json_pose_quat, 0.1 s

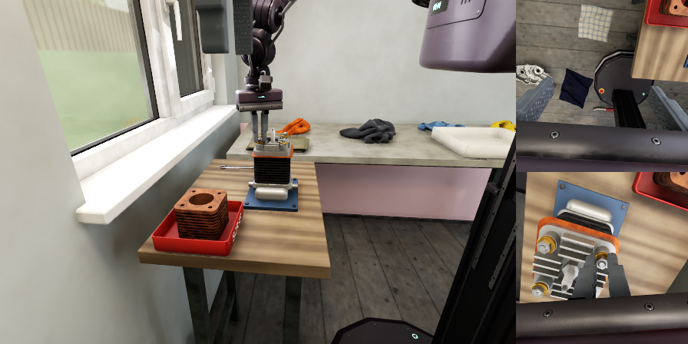R 464 -165 190, 0 0 -100, 92 38 0, 12. L 434 227 399, 0 0 -100, 0 -100 0, 110. Base. Camera 369 512 383, 14 -91 -40, -99 -14 -2
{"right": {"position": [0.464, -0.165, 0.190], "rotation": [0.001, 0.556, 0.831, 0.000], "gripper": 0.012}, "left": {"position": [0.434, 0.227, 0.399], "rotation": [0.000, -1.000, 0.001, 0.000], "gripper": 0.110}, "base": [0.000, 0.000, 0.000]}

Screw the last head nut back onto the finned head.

{"right": {"position": [0.464, -0.165, 0.189], "rotation": [0.001, 0.604, 0.797, 0.000], "gripper": 0.000}}
